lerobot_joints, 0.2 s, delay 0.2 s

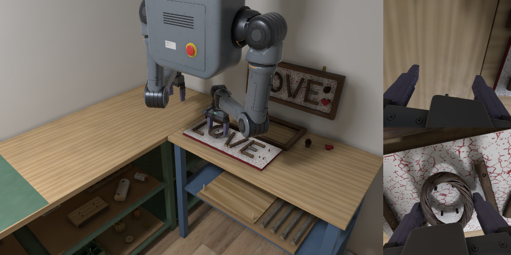R joints -1 2 -59 92 8 -90 51, 248 72 48, 0 0 -100, 0 -100 0, 86. L joints -16 -9 29 120 -1 -101 -38, 286 390 129, 0 0 -100, -14 -99 0, 94. Torso joints 645. Base. Camera -830 -703 869, 64 57 -52, 65 -76 -2
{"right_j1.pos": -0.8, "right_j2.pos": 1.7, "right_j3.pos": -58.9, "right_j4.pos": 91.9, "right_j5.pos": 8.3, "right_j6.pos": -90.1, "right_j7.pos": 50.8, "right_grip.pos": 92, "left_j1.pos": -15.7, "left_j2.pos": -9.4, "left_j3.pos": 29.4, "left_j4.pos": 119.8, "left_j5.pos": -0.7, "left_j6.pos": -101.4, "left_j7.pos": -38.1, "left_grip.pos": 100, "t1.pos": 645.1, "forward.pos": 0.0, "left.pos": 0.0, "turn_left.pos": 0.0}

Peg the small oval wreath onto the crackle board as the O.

{"right_j1.pos": -0.8, "right_j2.pos": 1.6, "right_j3.pos": -58.6, "right_j4.pos": 91.5, "right_j5.pos": 8.2, "right_j6.pos": -89.8, "right_j7.pos": 50.6, "right_grip.pos": 85, "left_j1.pos": -15.7, "left_j2.pos": -9.4, "left_j3.pos": 29.4, "left_j4.pos": 119.8, "left_j5.pos": -0.7, "left_j6.pos": -101.4, "left_j7.pos": -38.1, "left_grip.pos": 100, "t1.pos": 645.2, "forward.pos": -0.1, "left.pos": 0.1, "turn_left.pos": 0.0}
